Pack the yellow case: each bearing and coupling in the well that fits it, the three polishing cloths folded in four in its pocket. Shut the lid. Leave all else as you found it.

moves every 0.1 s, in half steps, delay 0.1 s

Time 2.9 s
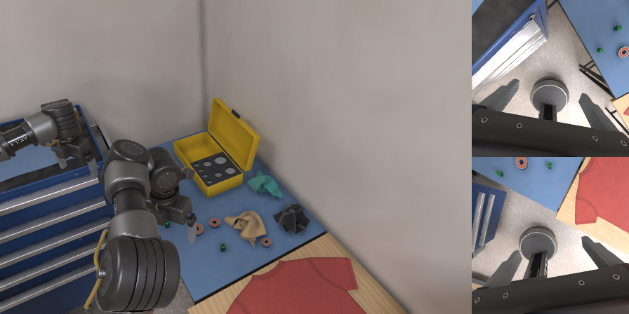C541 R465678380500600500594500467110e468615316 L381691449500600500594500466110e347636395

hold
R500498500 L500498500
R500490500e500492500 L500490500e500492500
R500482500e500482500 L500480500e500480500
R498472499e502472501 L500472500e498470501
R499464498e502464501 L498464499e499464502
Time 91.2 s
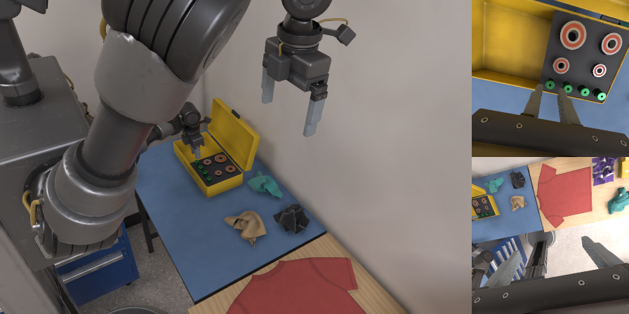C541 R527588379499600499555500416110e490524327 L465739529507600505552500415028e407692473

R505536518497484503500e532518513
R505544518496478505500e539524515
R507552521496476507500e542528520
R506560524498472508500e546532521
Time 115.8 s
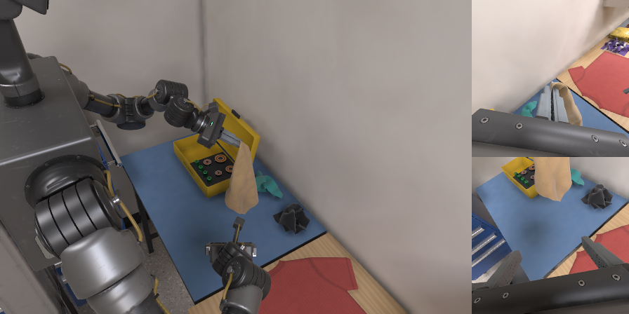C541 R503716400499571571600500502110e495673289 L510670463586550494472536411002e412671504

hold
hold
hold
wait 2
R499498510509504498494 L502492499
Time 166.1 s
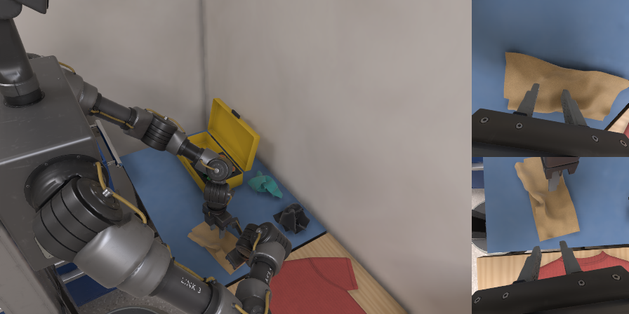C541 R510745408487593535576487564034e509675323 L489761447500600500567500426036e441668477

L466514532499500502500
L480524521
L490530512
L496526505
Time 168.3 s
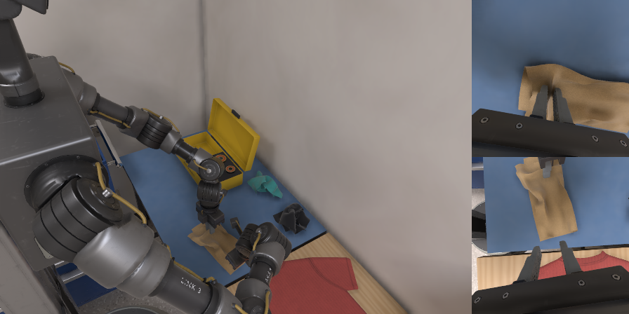C541 R510745407487593535576487564034e509675323 L484768452500600500567500426011e437671480

L500502500500500500496
hold
L500502500500500500495
hold
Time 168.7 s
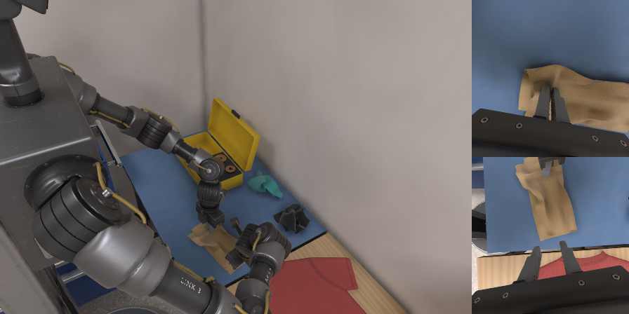C541 R510745407487593535576487564034e509675323 L484768452500600500567500426002e437671480

hold
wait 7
L499496502
L501488502
L506484508
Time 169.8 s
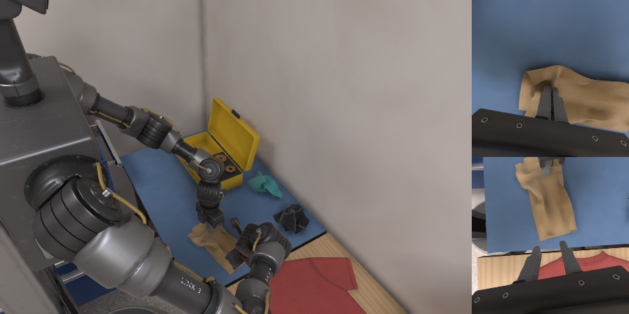C541 R510745407487593535576487564034e509675323 L484768452500600500567500426002e437671480

L511486511
L514492516
L516496519
L516500519
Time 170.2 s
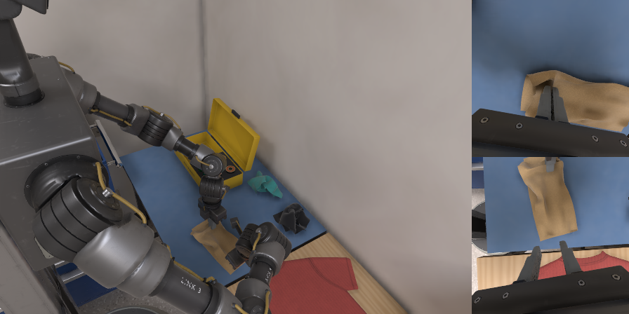C541 R510745407487593535576487564034e509675323 L487765456500600500567500426002e438669481

L514500516
L511504513
L509506513
L506508508
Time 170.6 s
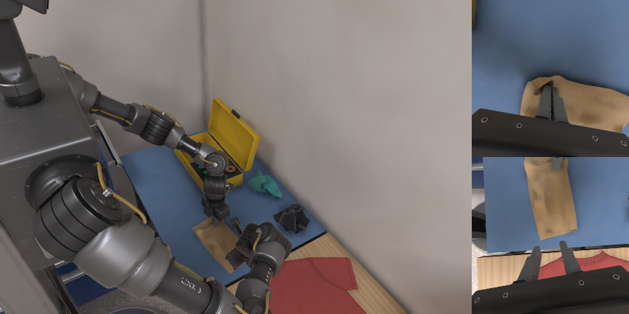C541 R511745407487593535576487564034e509675323 L489766458499600500567500426002e440668480

L503508503
hold
hold
hold
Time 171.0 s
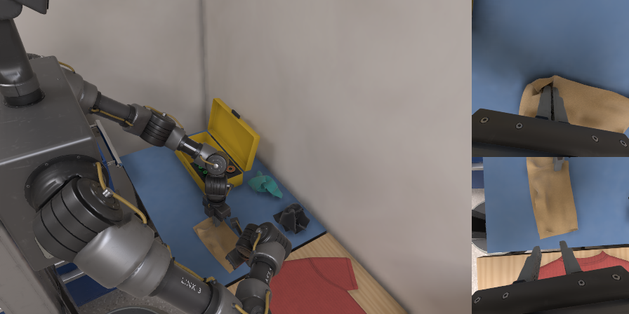C541 R510745407487593535576487564034e509675323 L490767459500600500567500426002e440668479

hold
L500504500
L500508500
hold
hold
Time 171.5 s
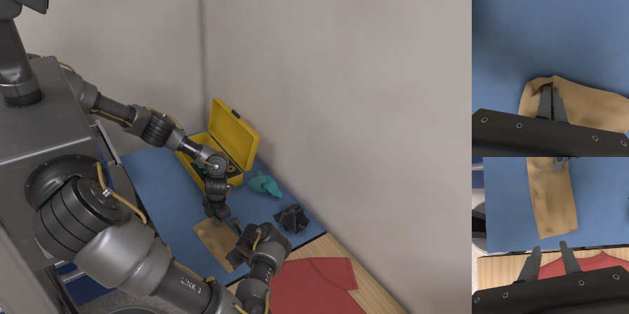C541 R510745407487593535576487564034e509675323 L490768459500600500567500426002e440668479

hold
hold
L500500500500500500510
L500500500500500500507
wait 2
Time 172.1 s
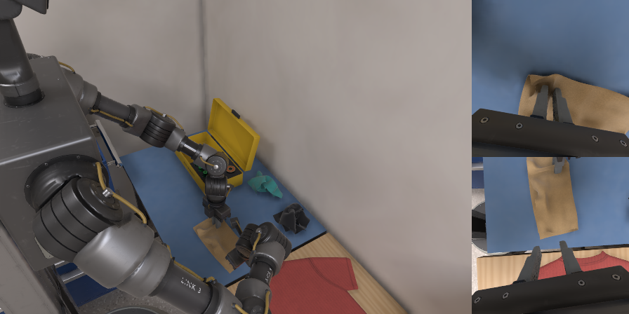C541 R510745407487593535576487564034e509675323 L490768459500600500567500426009e440668478

hold
hold
L500500500500500500508
hold
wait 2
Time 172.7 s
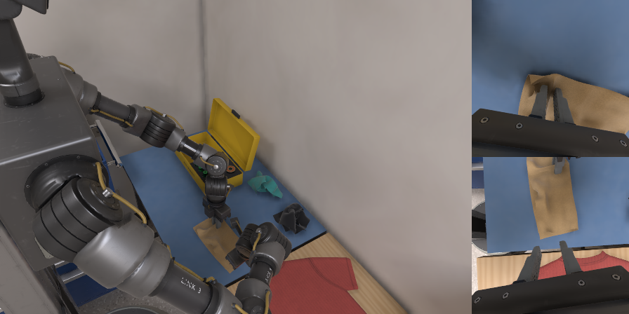C541 R510745407487593535576487564034e509675323 L490768459500600500567500426015e440668478

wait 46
L500500500500500500507
hold
hold
hold
